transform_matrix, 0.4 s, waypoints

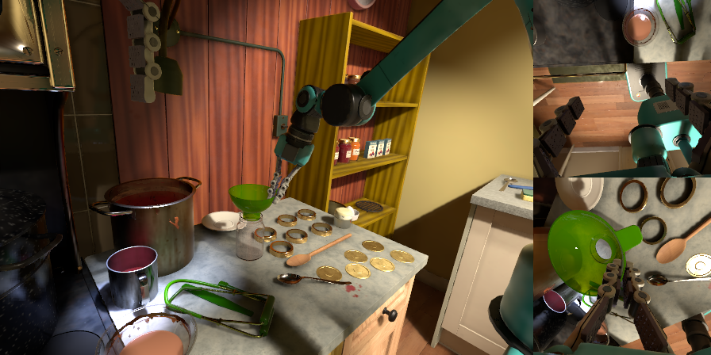R 576 -285 190, 28 11 -95, -90 -32 -30, 3. L 428 205 439, 0 0 -100, 0 -100 0, 116. Camera 164 284 457, 59 -75 -30, -78 -63 6
right matrix: 0.343 -0.897 0.280 0.576 -0.939 -0.323 0.114 -0.285 -0.012 -0.302 -0.953 0.190; gripper: 0.003
left matrix: 1.000 0.000 0.003 0.428 0.000 -1.000 0.002 0.205 0.003 -0.002 -1.000 0.439; gripper: 0.116

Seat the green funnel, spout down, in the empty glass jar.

right matrix: 0.343 -0.899 0.273 0.575 -0.939 -0.323 0.116 -0.286 -0.016 -0.296 -0.955 0.173; gripper: 0.027
left matrix: 1.000 0.000 0.002 0.428 0.000 -1.000 0.001 0.205 0.002 -0.001 -1.000 0.439
